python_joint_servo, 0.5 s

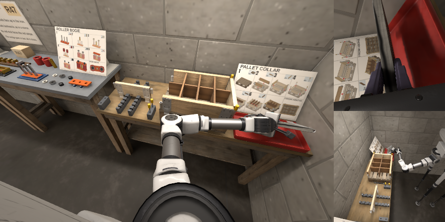R joints -23 69 90 102 152 44 14, 801 -392 881, 60 -65 -47, -62 -2 -78, 20. Torso joints 620. Base. Camera 247 23 1411, 66 20 -73, 29 -96 0
arm.servo_j([-0.402, 1.203, 1.573, 1.787, 2.657, 0.770, 0.237])
arm.gripper.move(0.020)
torso.move(0.620)
base.move(0.000, 0.000, 0.000)

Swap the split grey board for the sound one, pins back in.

arm.servo_j([-0.398, 1.131, 1.604, 1.713, 2.726, 0.694, 0.252])
arm.gripper.move(0.000)
